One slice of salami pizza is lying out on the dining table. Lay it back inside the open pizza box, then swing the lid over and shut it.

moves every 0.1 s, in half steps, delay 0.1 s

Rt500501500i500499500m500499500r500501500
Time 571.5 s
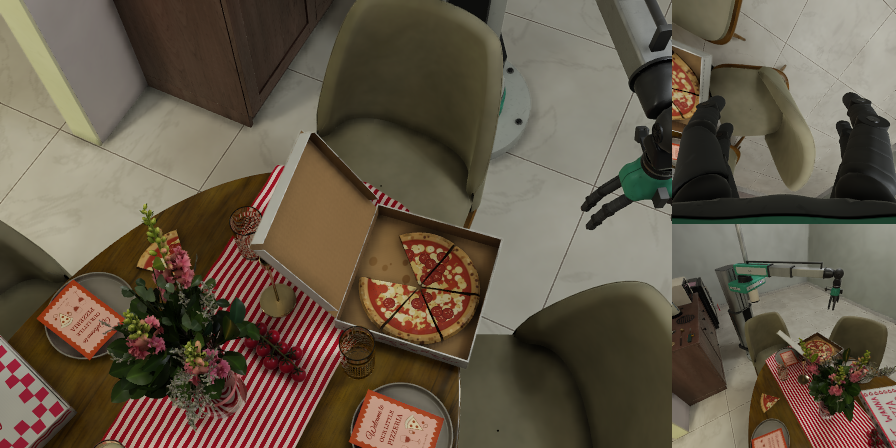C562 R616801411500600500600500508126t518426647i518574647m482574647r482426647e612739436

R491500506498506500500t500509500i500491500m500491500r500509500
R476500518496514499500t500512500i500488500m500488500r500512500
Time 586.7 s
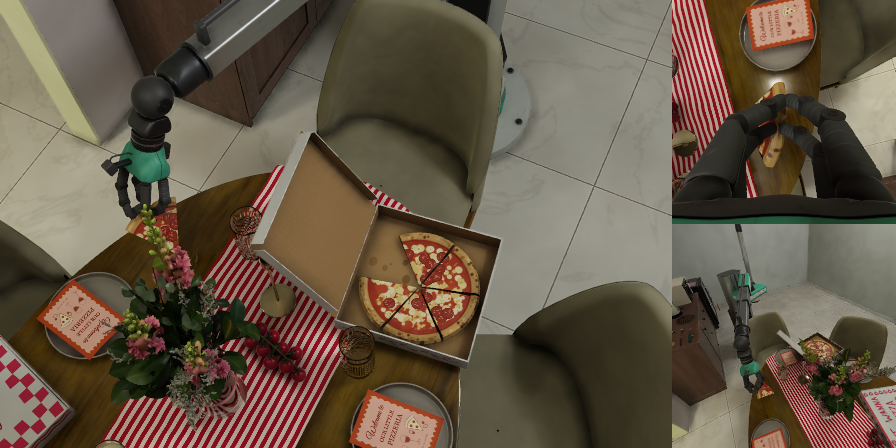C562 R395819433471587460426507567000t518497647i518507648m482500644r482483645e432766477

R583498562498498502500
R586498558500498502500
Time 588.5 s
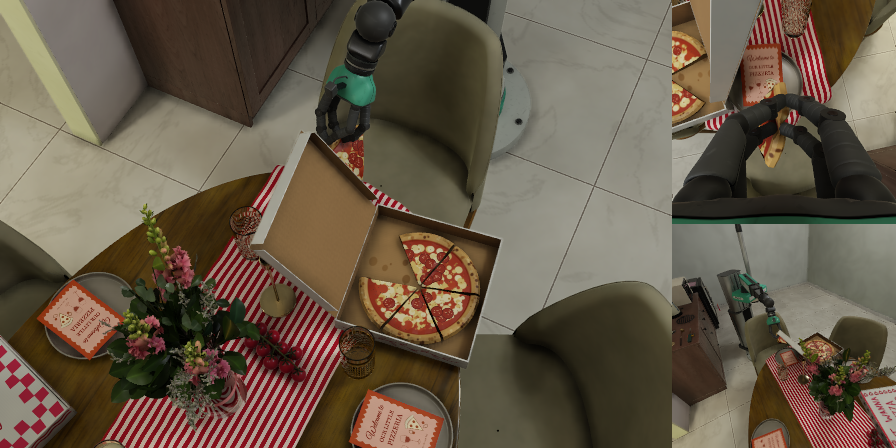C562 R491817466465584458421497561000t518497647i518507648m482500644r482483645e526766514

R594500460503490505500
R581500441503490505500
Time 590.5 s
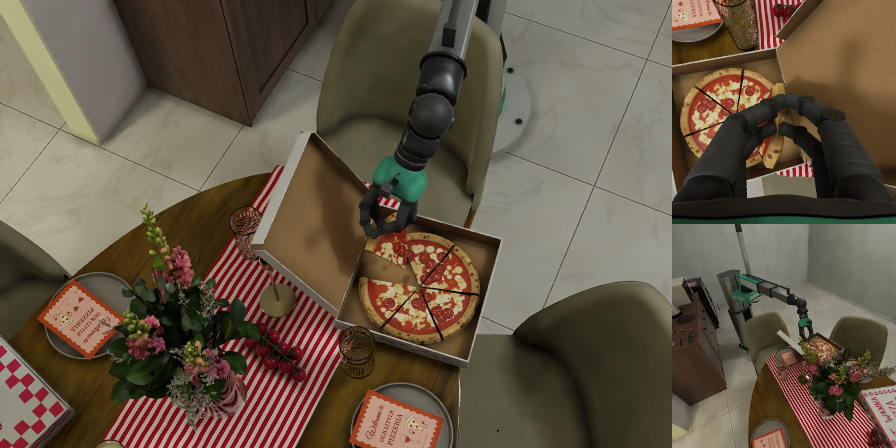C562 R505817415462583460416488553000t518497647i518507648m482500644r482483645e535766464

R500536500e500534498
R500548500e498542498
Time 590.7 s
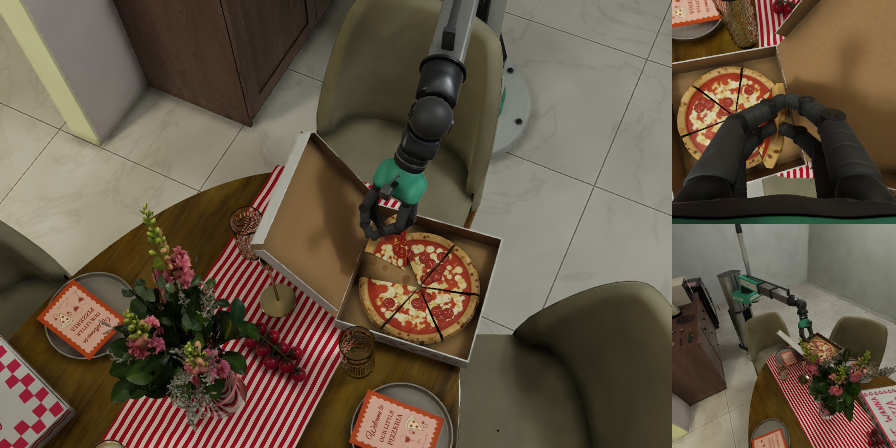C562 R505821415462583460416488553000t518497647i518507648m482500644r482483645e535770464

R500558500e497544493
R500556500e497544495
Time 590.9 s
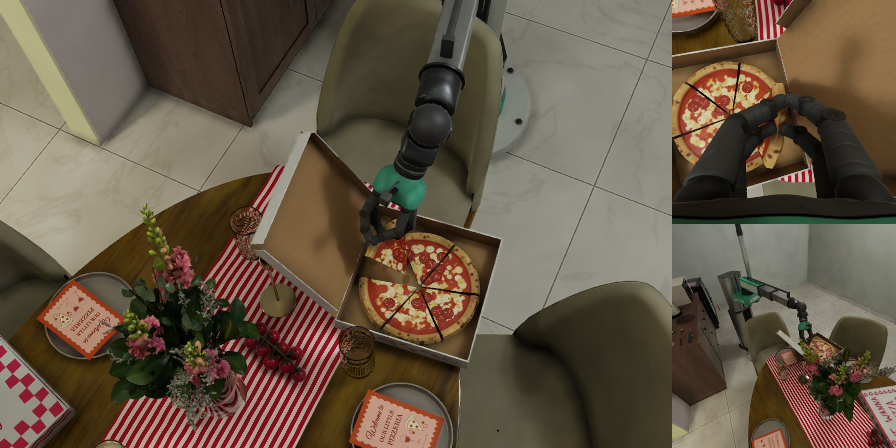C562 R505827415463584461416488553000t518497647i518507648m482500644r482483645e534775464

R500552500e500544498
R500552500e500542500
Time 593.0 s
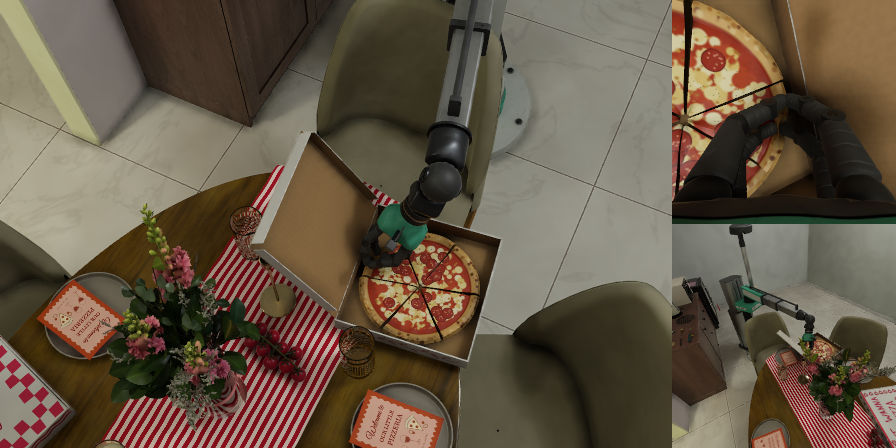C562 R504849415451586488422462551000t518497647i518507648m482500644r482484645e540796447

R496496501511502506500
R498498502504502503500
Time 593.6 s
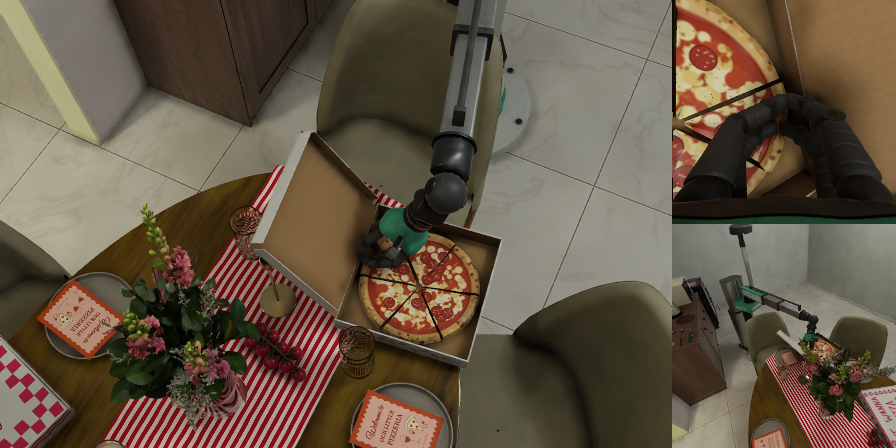C562 R503848415448585493424458550000t518497647i518507648m482500644r482484645e541796444

R502496498495496503500t500498497i500495494m500503498r500508498
R505494497495496503500t500484499i500511498m500518502r500497501
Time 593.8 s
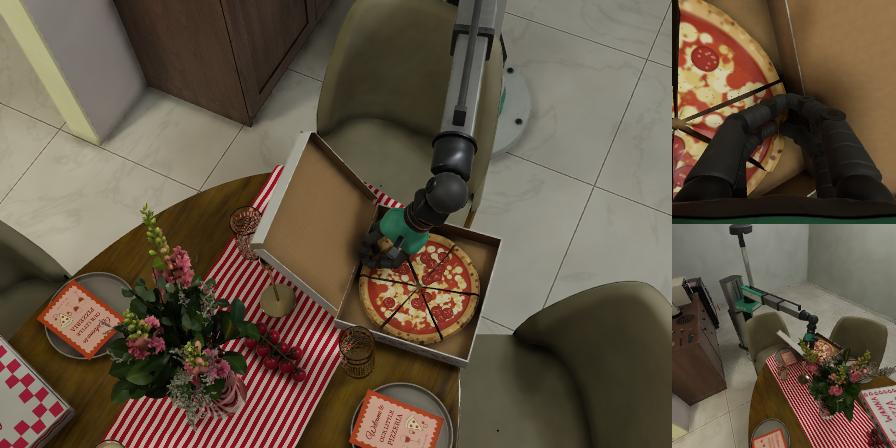C562 R503848415447584491424458550000t518496646i518506647m482502645r482484645e541796445

R507494495495498503500t500484500i500514500m500519502r500495502
R507494495495498503500m500518502r500493502
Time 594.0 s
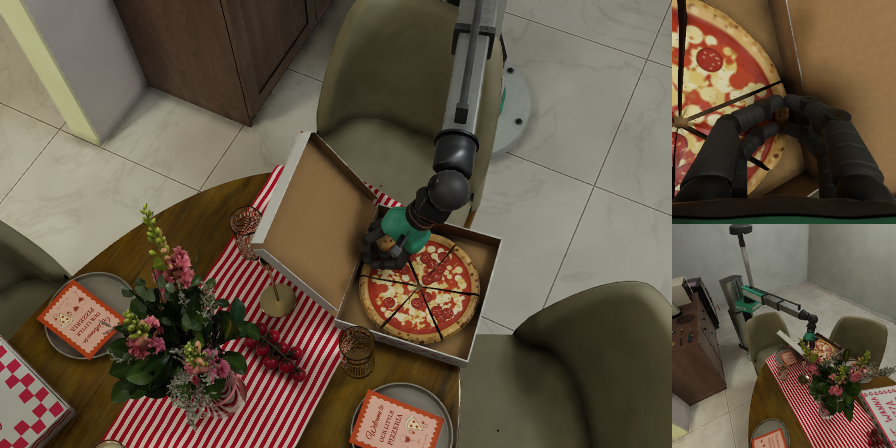C562 R504847414446584489424458550011t518485646i518513646m482513646r482484645e542796446

R505496497495498503500m500508501
R502498500m500502500r500499500
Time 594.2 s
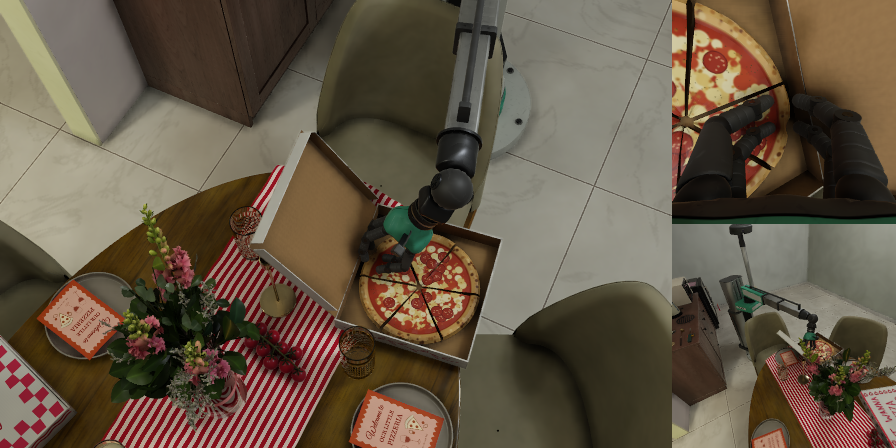C562 R505847414445583487424458550023t518480646i518519647m482521646r482480646e543796446

hold
Rm500499500
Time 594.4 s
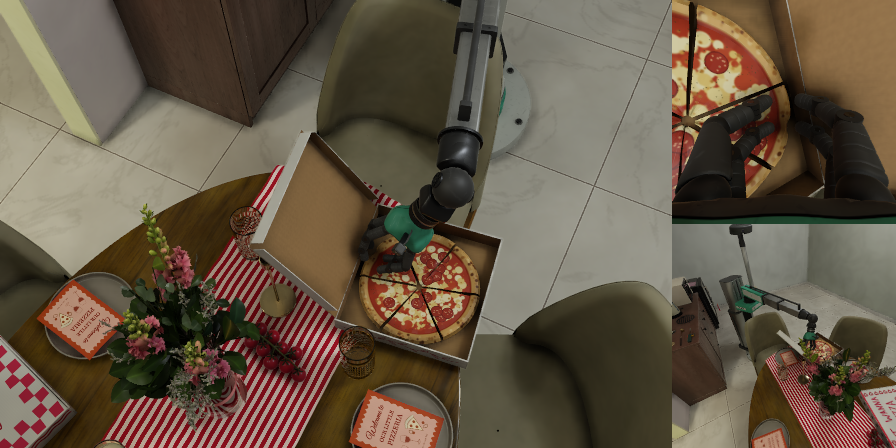C562 R505847414445583487424458550024t518480646i518520647m482521646r482480646e544796447

hold
R500490500e500490500
R500476500e500476500
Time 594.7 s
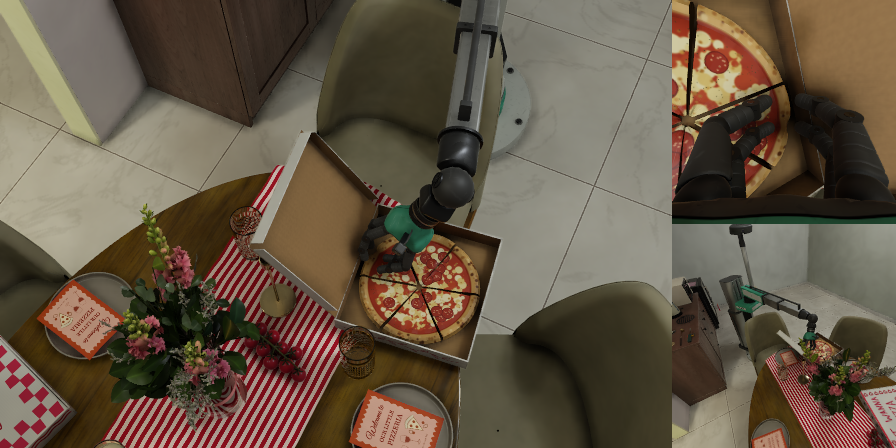C562 R505846414445583487424458550024t518480646i518520647m482520646r482480646e544795447

R500466500e500466500
R500468500e498468500
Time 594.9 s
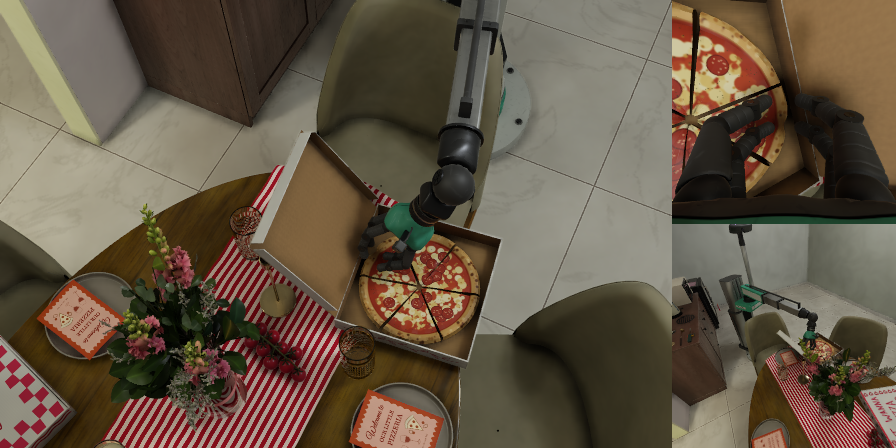C562 R505843414445583487424458550024t518480646i518520647m482520646r482480646e544793447

R500480500e498480500
hold
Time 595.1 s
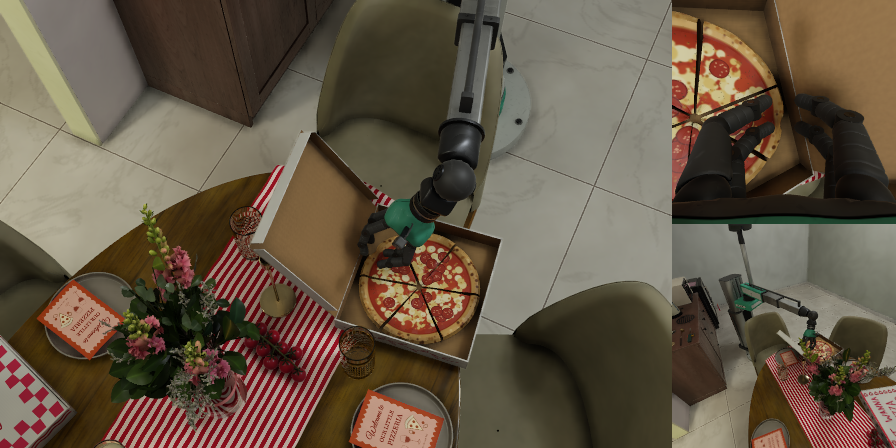C562 R505840414445583487424458550024t518480646i518520647m482520646r482480646e544789447

hold
hold
hold
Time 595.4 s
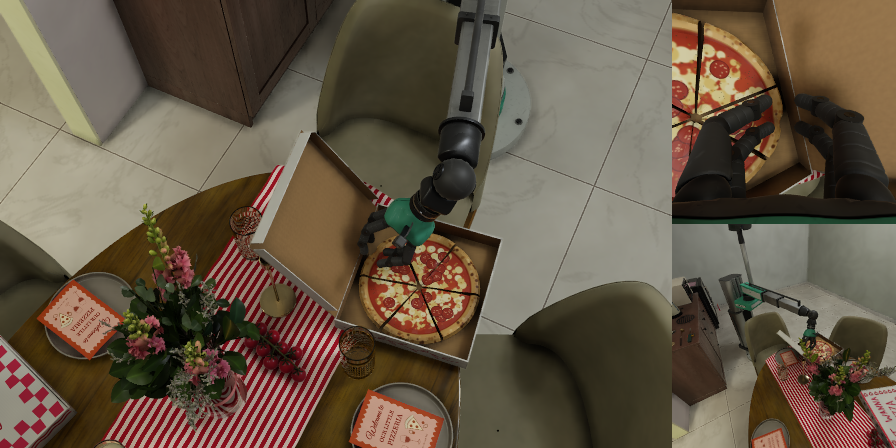C562 R505840414445583487424458550024t518480646i518520647m482520646r482480646e544789447

R511500504496496499500
R523500509491492496500
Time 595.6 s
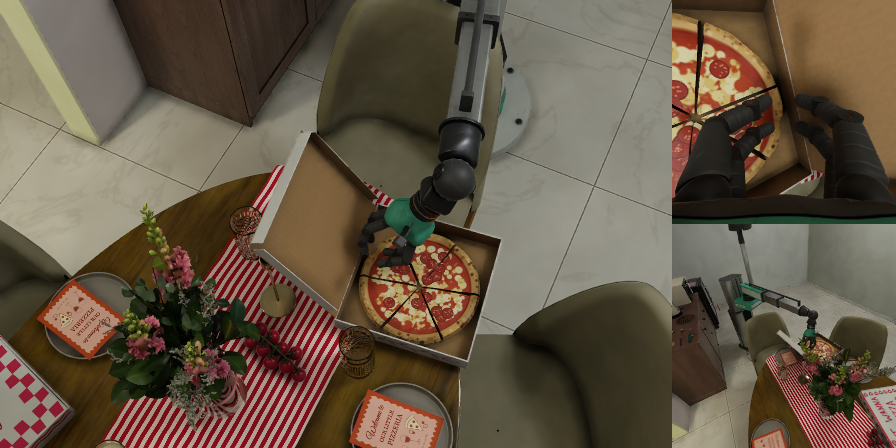C562 R506840414446583485424459550024t518480646i518520647m482520646r482480646e544789448

R535500517483488492500
R544500525480484490500
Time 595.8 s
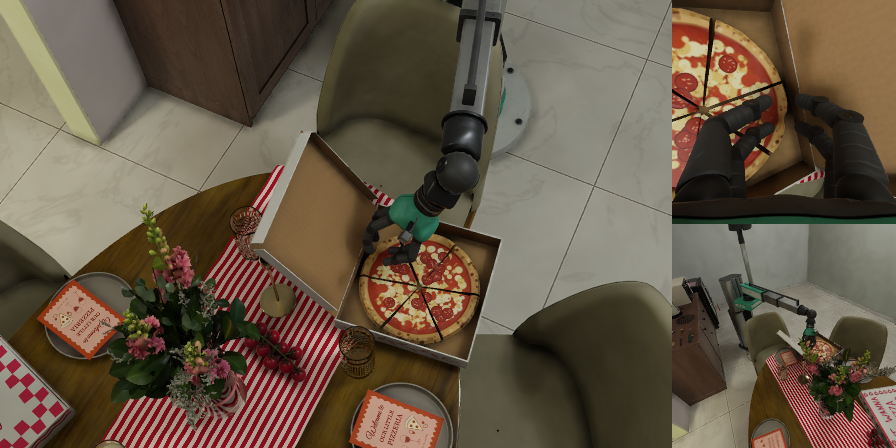C562 R509840416449583478420463548024t518480646i518520647m482520646r482480646e546789454

R548496534478482489500
R547494538476480487500
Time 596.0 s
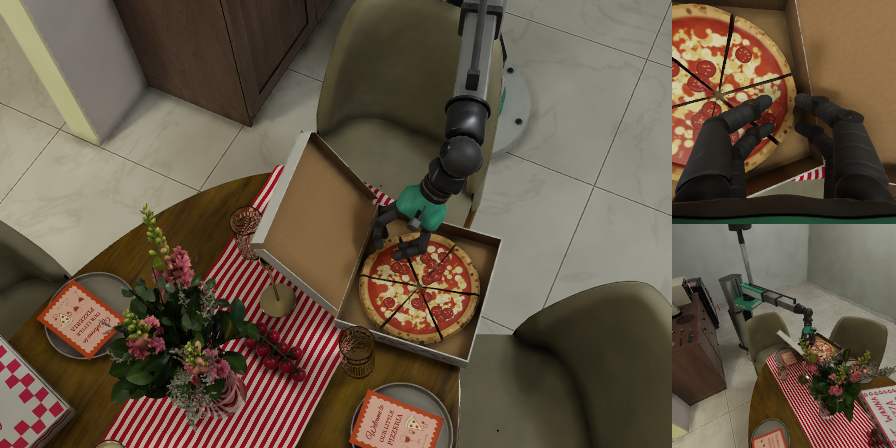C562 R515840419454583468416471546024t518480646i518520647m482520646r482480646e548789464

R540492545475480485500
R532488551475480485500
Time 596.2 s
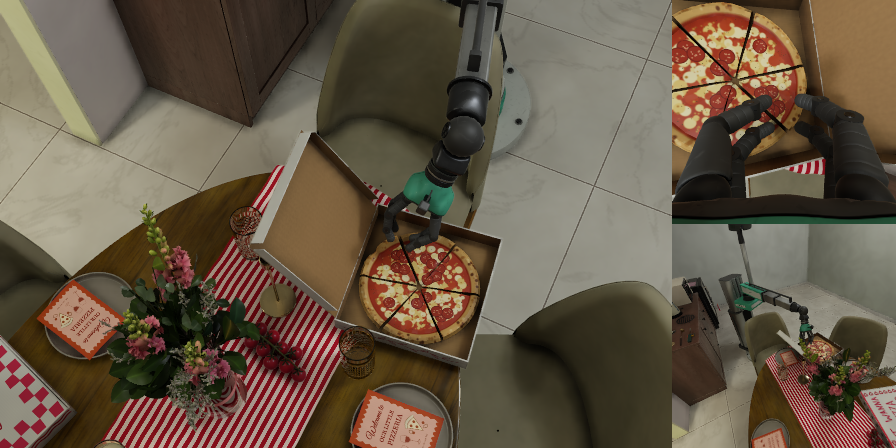C562 R520839424461581457411480541024t518480646i518520647m482520646r482480646e549789475

R520486561474480487500
R504482570474482487500
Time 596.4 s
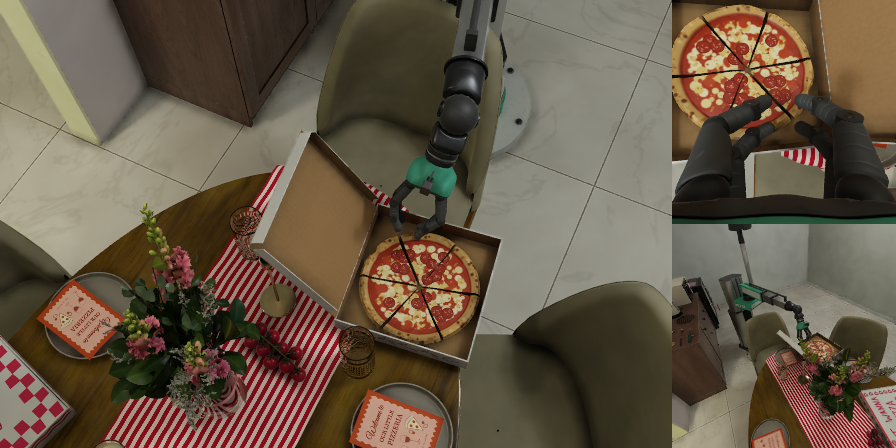C562 R523837430469579446407488536024t518480646i518520647m482520646r482480646e547789487

R482480580477482485500
R462478584478482487500
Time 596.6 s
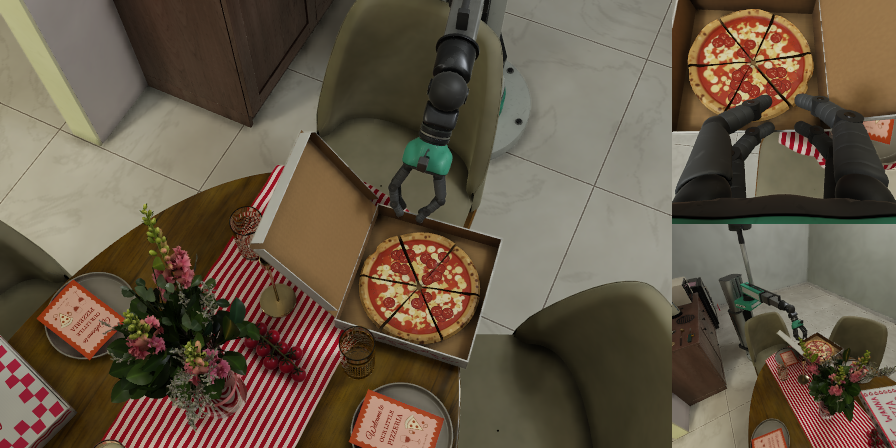C562 R521835438477575437405497530024t518480646i518520647m482520646r482480646e542789501

R442478582482484490500
R431482578487488493500
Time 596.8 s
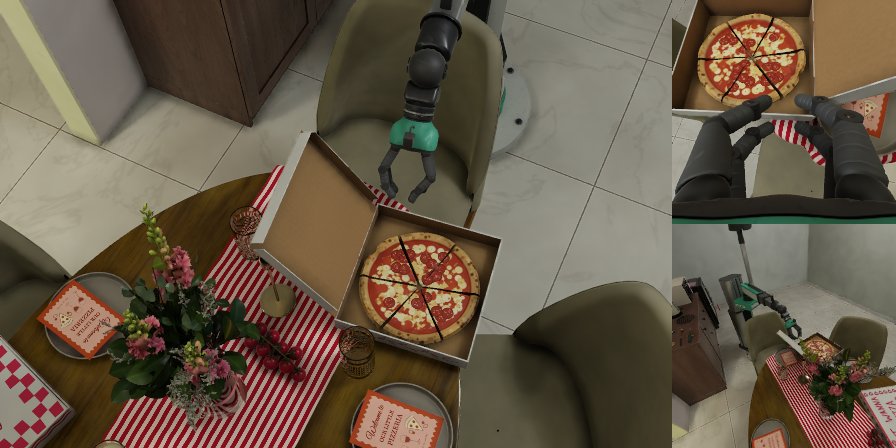C562 R515832448484570431403502524024t518480646i518520647m482520646r482480646e534789513

R426484571489488496500
R423484566490488498500
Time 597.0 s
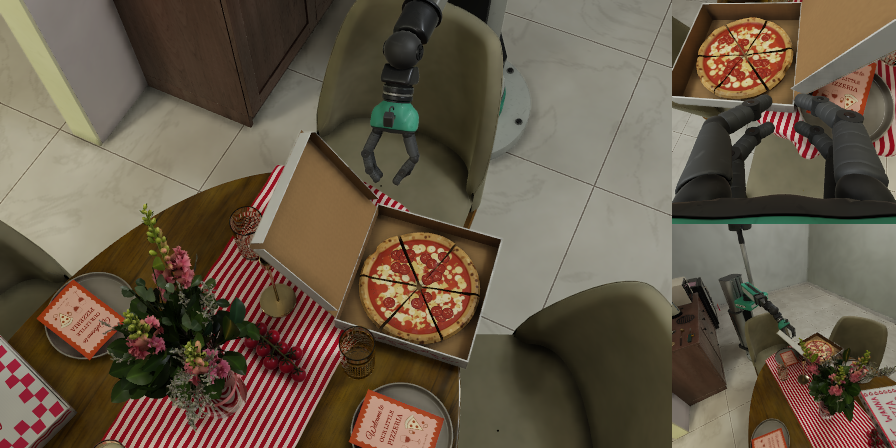C562 R507830455489567427402505520024t518480646i518520647m482520646r482480646e526789523

R419484559490488498500
R414480550488488498500
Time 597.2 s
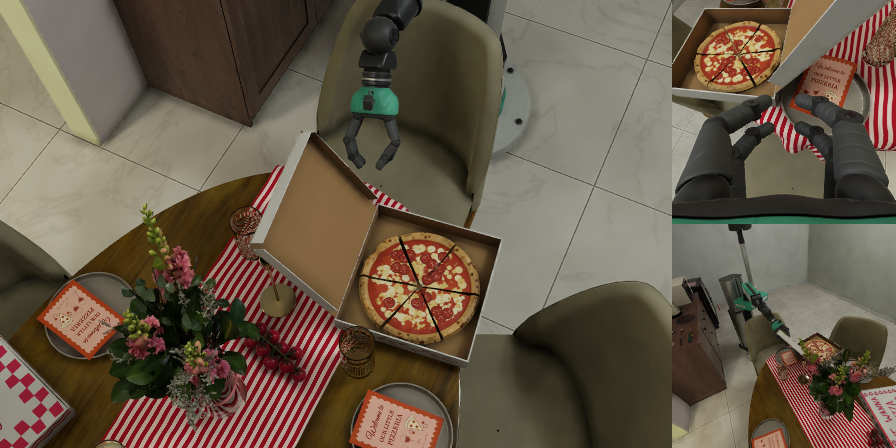C562 R498829462493564424401507515024t518480646i518520647m482520646r482480646e516789530

R407478534486488497500
R405478513488486498500
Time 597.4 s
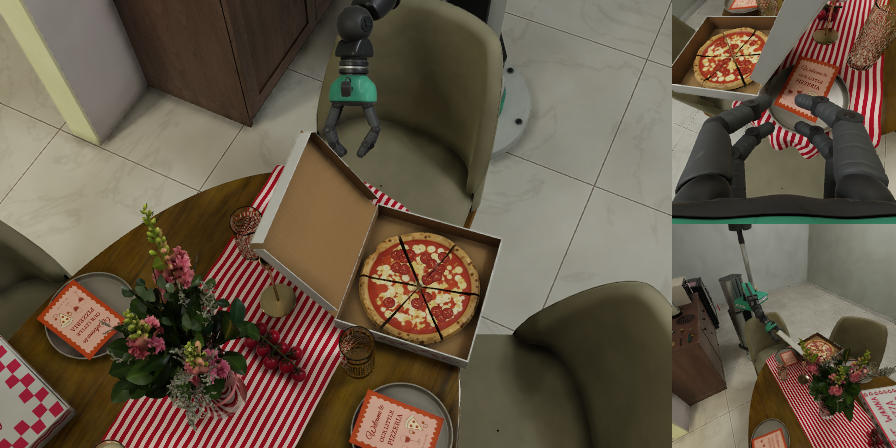C562 R491827466496561421401508511024t518480646i518520647m482520646r482480646e511789533

R411486478491486494500
R419494447496488489500
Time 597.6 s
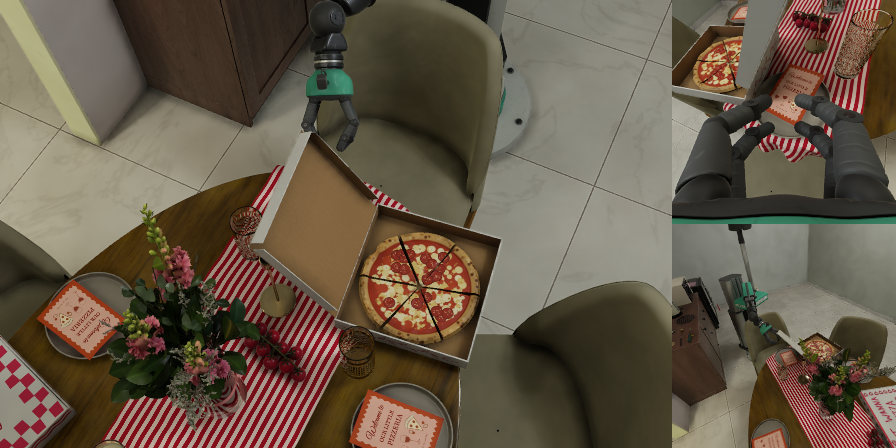C562 R481824466501558418401510505024t518480646i518520647m482520646r482480646e499789536

R434504421503490486500
R453508411509490486500
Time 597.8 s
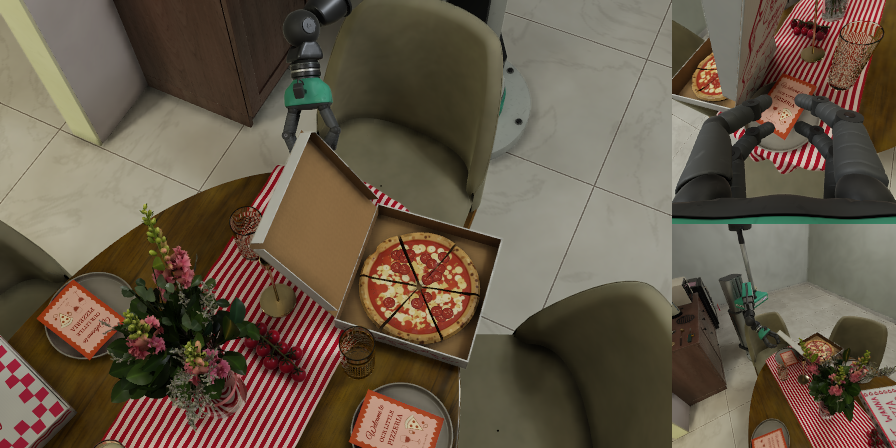C562 R471824456510557419401516500024t518480646i518520647m482520646r482480646e482789525

R469514410511492486500
R478516416513494488500
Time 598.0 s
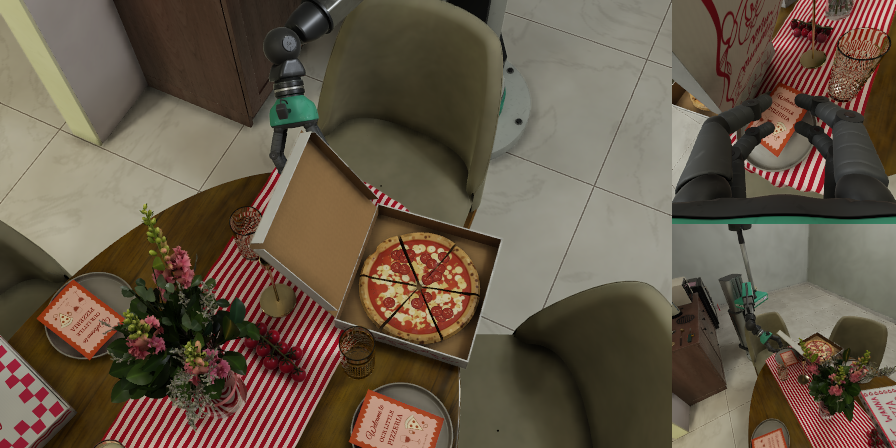C562 R468826446515560422402522497024t518480646i518520647m482520646r482480646e475789513

R489514433510496492500
R495508452507498493500
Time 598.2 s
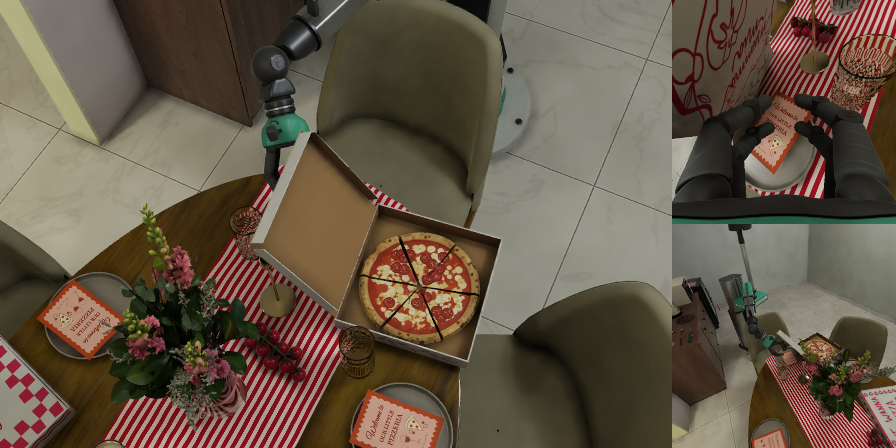C562 R466828438519563424403525497024t518480646i518520647m482520646r482480646e471789504

R499504477505500497500
hold
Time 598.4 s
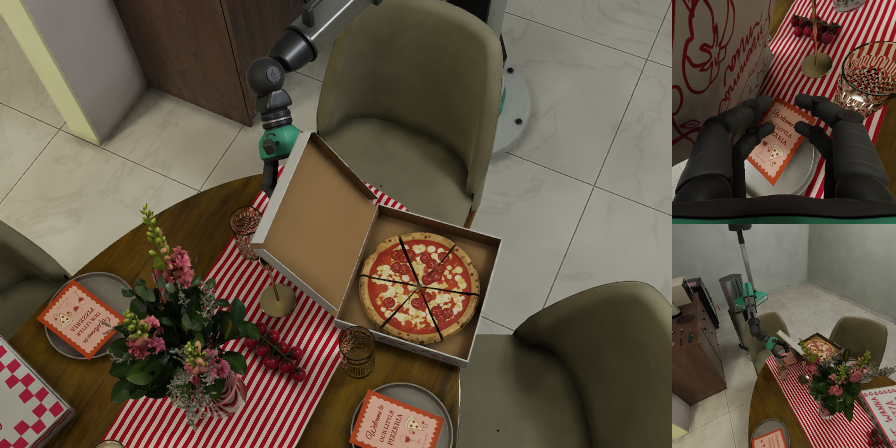C562 R466828435520564426404527497024t518480646i518520647m482520646r482480646e470789500

hold
hold
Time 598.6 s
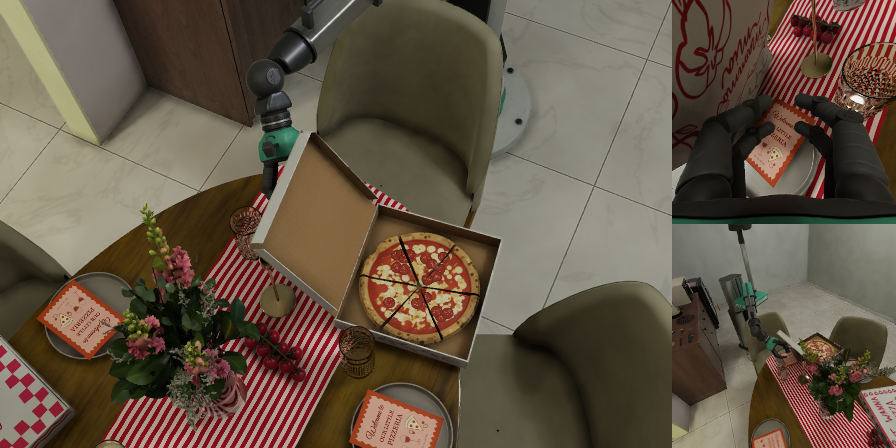C562 R466828435520564426404527497024t518480646i518520647m482520646r482480646e470789500

hold
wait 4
R509490498494496501500
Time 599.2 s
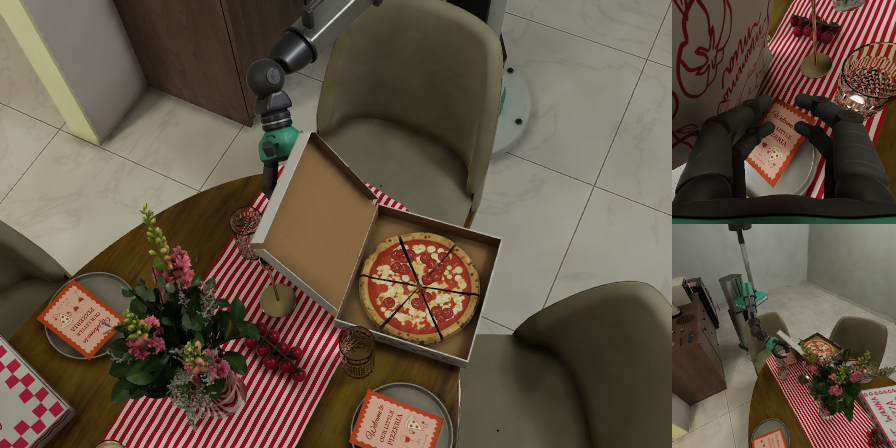C562 R466828435520564426404527497024t518480646i518520647m482520646r482480646e470789500

R517478495487494503500
R526468493478492508500
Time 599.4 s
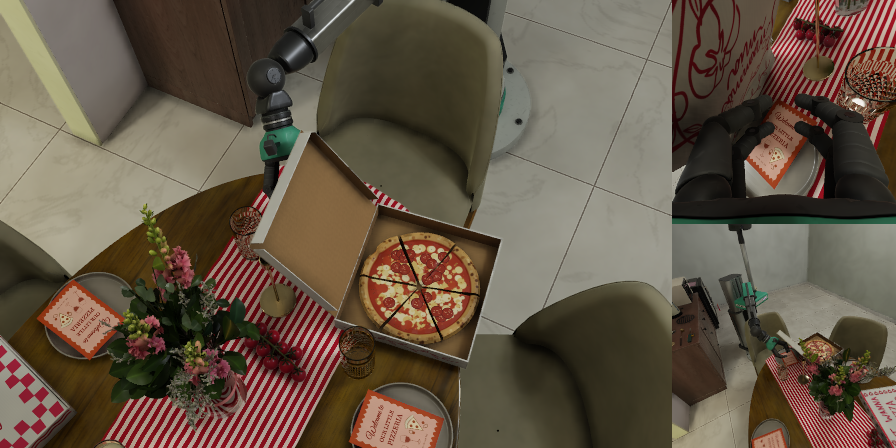C562 R468826435521560423403525494024t518480646i518520647m482520646r482480646e471789501

R533460490474488509500
R537454491469488510500
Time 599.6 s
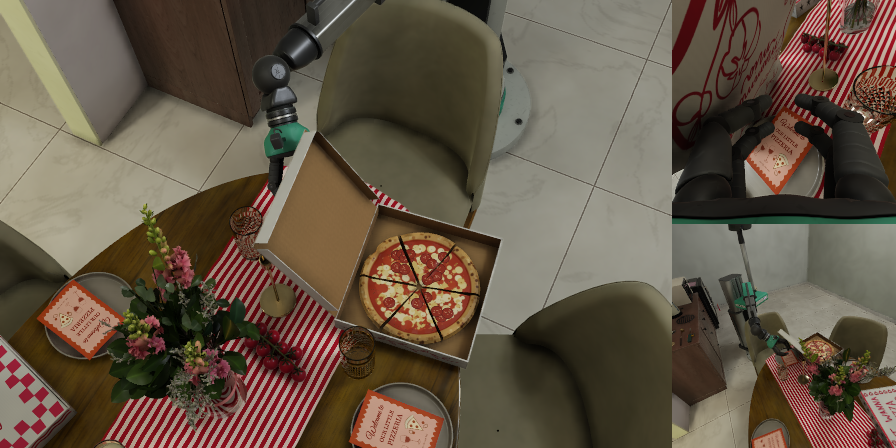C562 R471821434522553418403521487024t518480646i518520647m482520646r482480646e474789503

R539452490469490512500
R545452491469490514500
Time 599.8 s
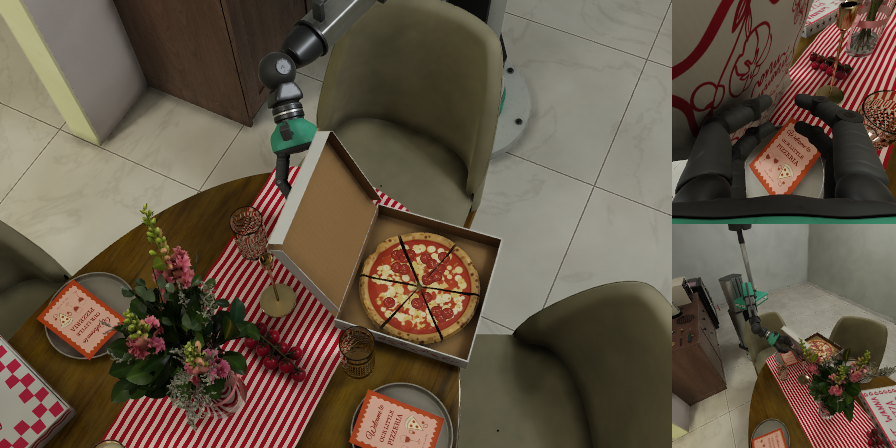C562 R476816432523545414403515481024t518480646i518520647m482520646r482480646e477789505

R551454488471492514500
R559456479473496513500
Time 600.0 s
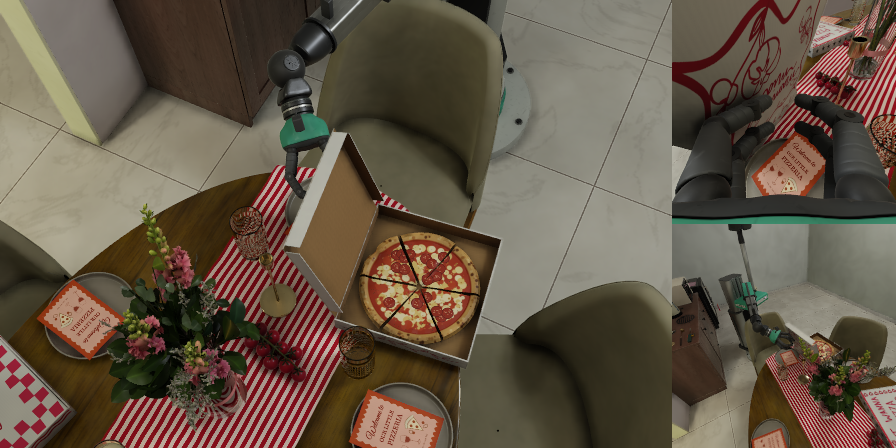C562 R481811431524536410403507477024t518480646i518520647m482520646r482480646e482789506

R565460470476500509500
R567466463481504502500
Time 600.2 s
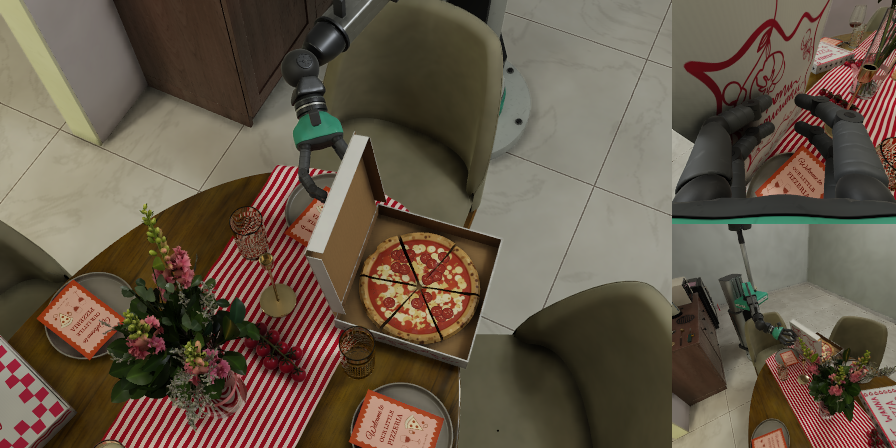C562 R489806428523529407403501476024t518480646i518520647m482520646r482480646e489789505

R566472456484508499500
R564484448490512498500
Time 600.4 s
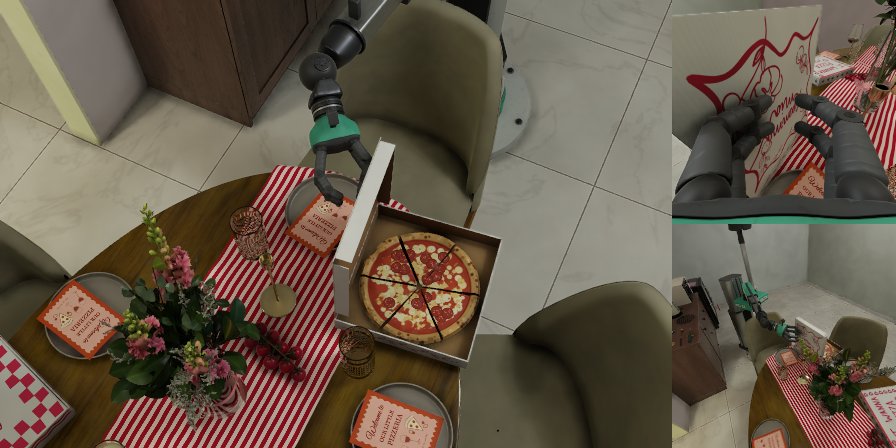C562 R496803423520523405402500479024t518480646i518520647m482520646r482480646e497789503

R563496443498516500500
R563510443506516499500
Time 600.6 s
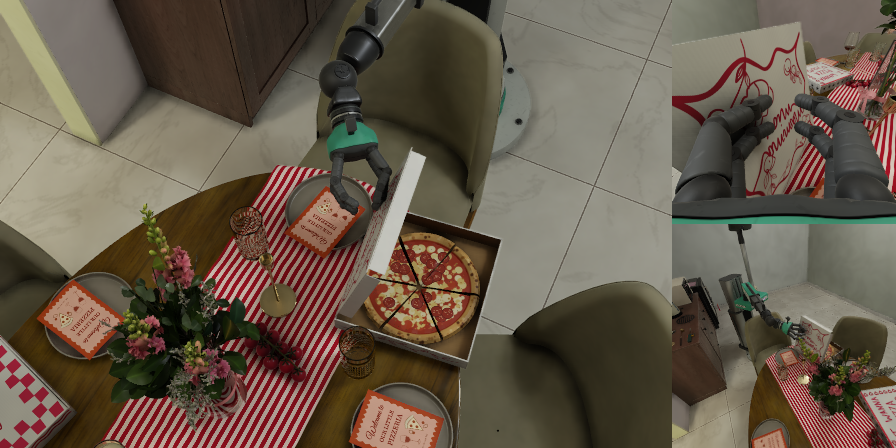C562 R501802418517522404401500483024t518480646i518520647m482520646r482480646e501789500

R560524447514516501500
R555538450520516500500
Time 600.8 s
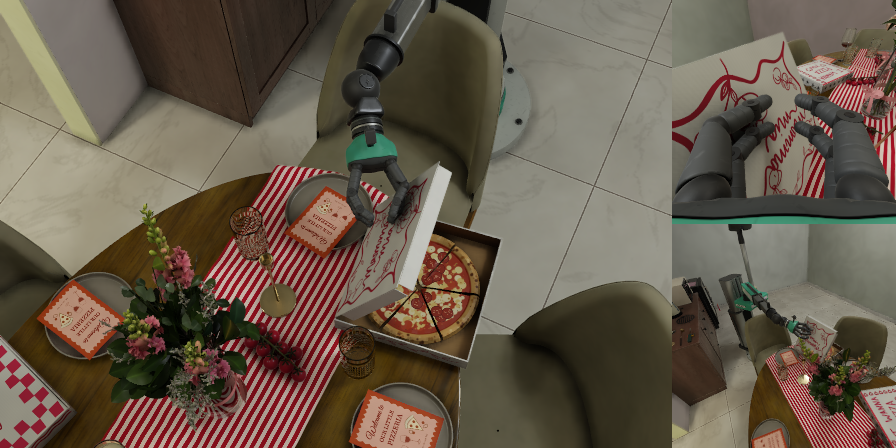C562 R509805411509527404400500491024t518480646i518520647m482520646r482480646e515789492

R552546453524516501500
R543554460526516501500
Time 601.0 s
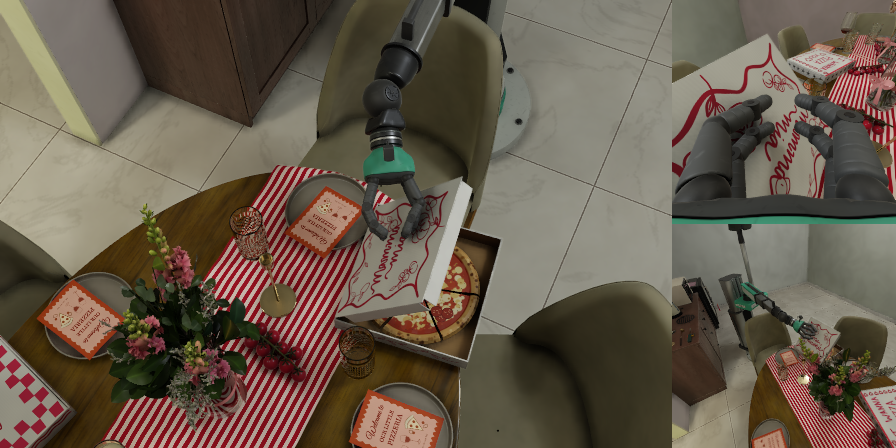C562 R515810405503535407400501497024t518480646i518520647m482520646r482480646e523789486

R533556466531514500500
R524558470533514499500
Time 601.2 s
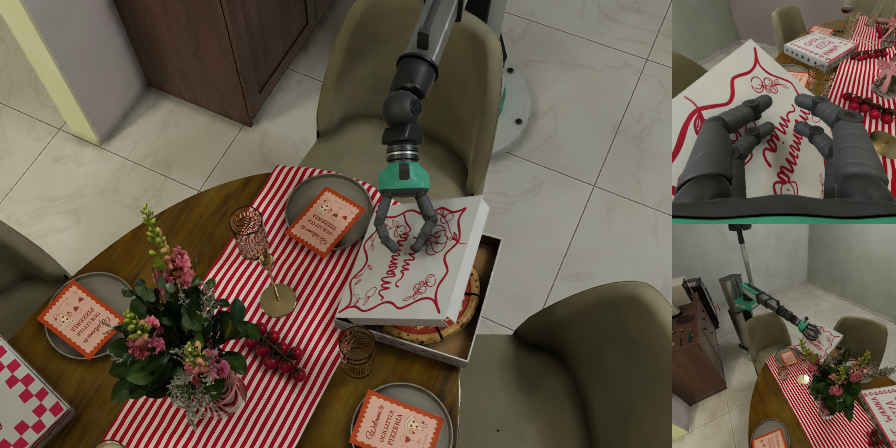C562 R519817402498545411400500502024t518480646i518520647m482520646r482480646e528789480

R518556473533514497500
R513556474531514496500
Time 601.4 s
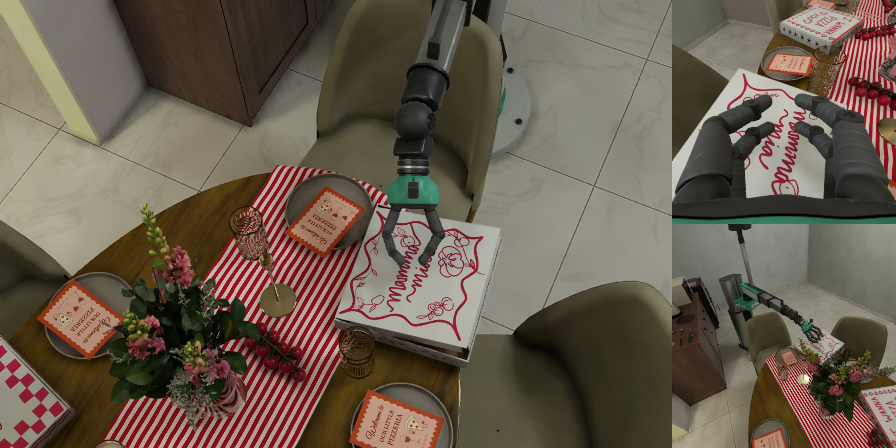C562 R521823399494556417400501508024t518480646i518520647m482520646r482480646e532788474

R511554474531512496500
R509550475532512494500
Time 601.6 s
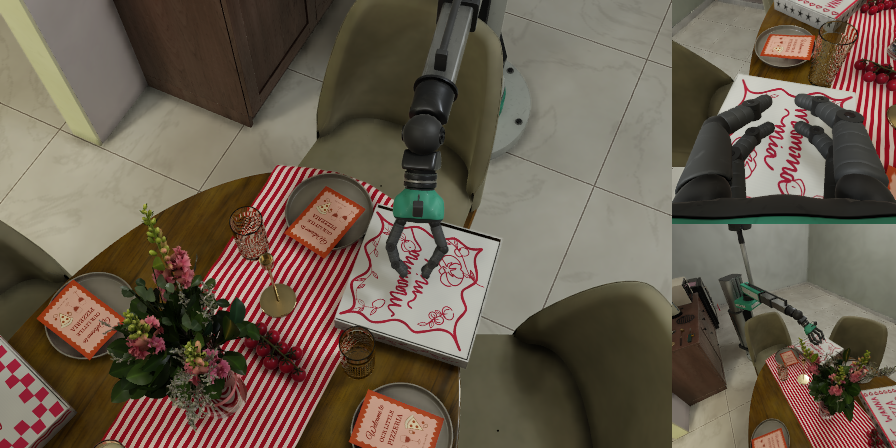C562 R522829396491565425401501513024t518480646i518520647m482520646r482480646e535789466

R509546477532512494500
R508538481527510497500
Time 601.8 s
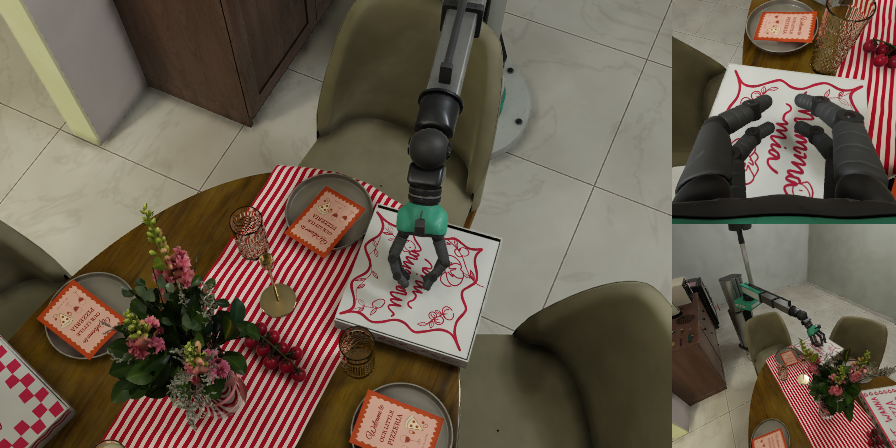C562 R523834394489574434402501518024t518480646i518520647m482520646r482480646e536789459

R505528485521508498500
R504520491515508497500
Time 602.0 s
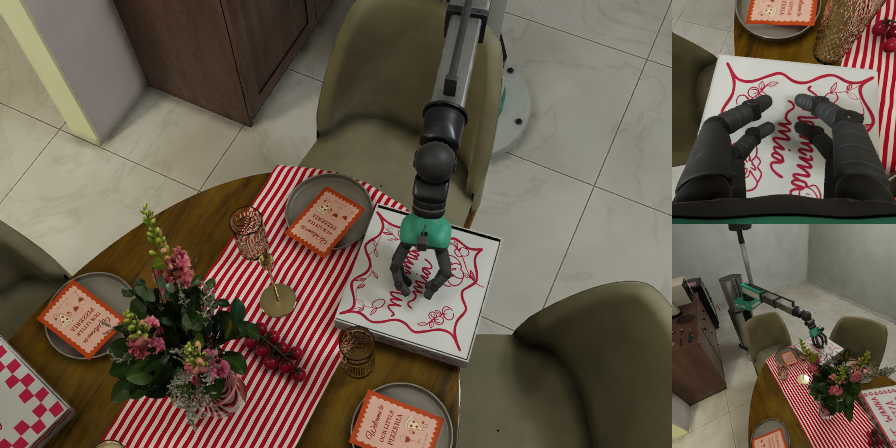C562 R523837393488578439402500520024t518480646i518520647m482520646r482480646e537789456

R504514493513506498500
hold
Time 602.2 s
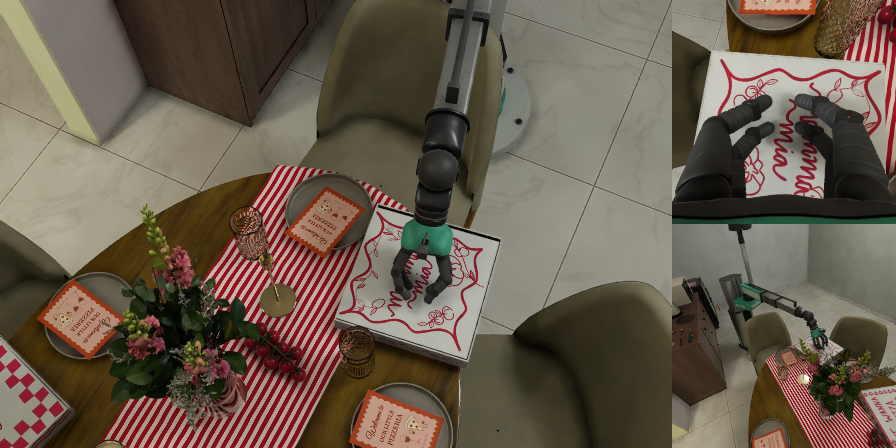C562 R524839392487582444403500523024t518480646i518520647m482520646r482480646e538789450

hold
R500502500
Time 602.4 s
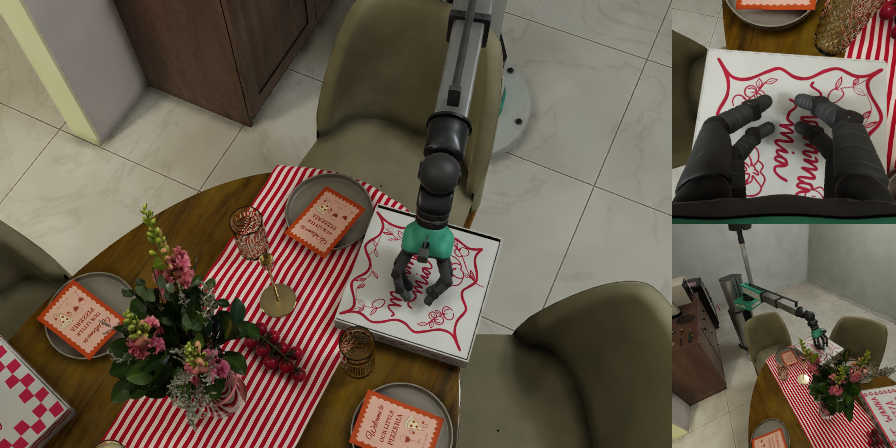C562 R524839392486582445403499524024t518480646i518520647m482520646r482480646e538789450

hold
R500500500t500495501i500505500m500505501r500494501
R503494507494500501500t500487501i500513500m500515501r500484501
R505486517487500502500t500479500i500521500m500527500r500472500
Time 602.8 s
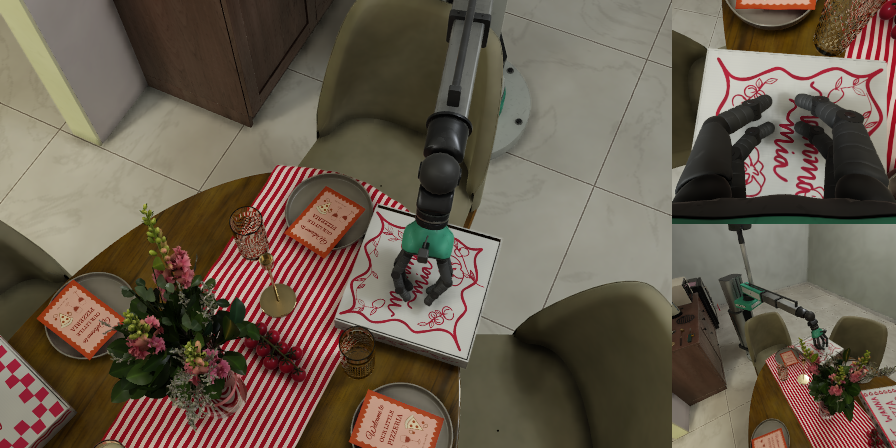C562 R524839392486582445403499524028t518477647i518522647m482521646r482479646e539789451

R509474537481500504500t500477500i500524500m500529499r500472499
R513466556474498505500m500517499r500484499
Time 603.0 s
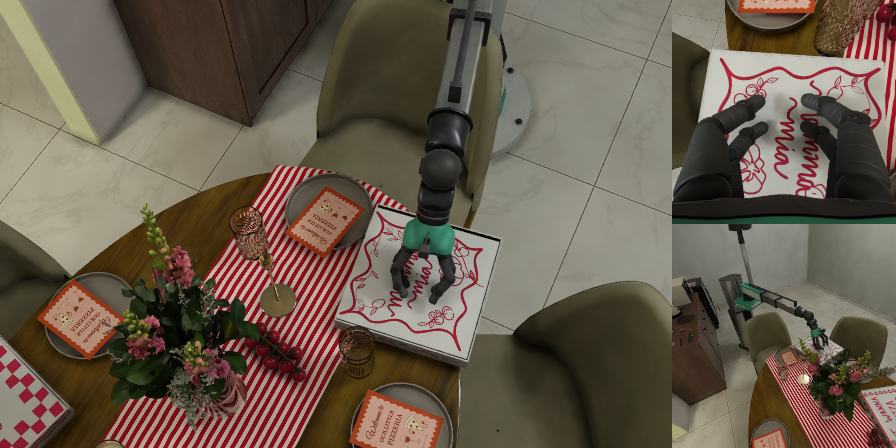C562 R524837394485579440403500524054t518464647i518534647m482537647r482462647e540789458

R518462571474498507500m500507500
R519462579476500507500m500500501
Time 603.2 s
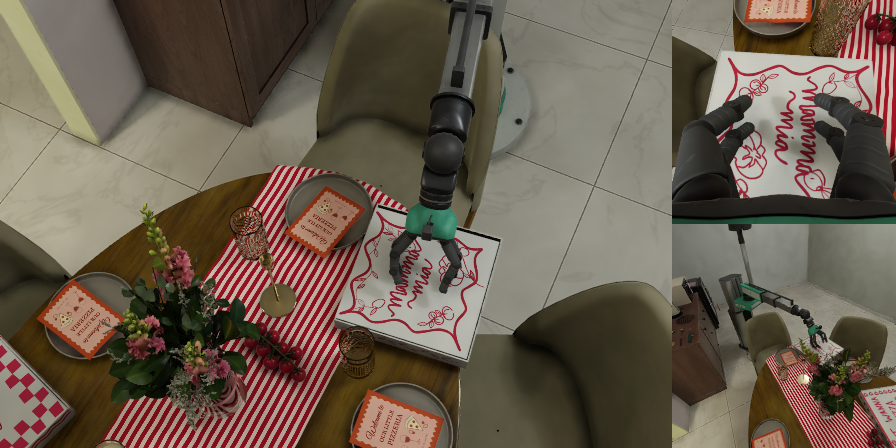C562 R526833401484572433403500523076t518453647i518546647m482549646r482452646e543789470

R521464580476500505500m500499500
R518468581479500504500
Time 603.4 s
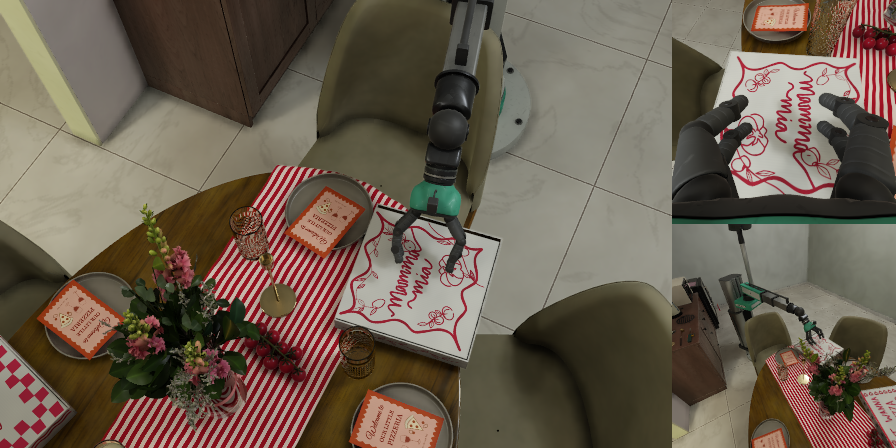C562 R528830407483567428403499523079t518452647i518547647m482549647r482452646e544789476

R519470579483500505500
R518474573485500503500
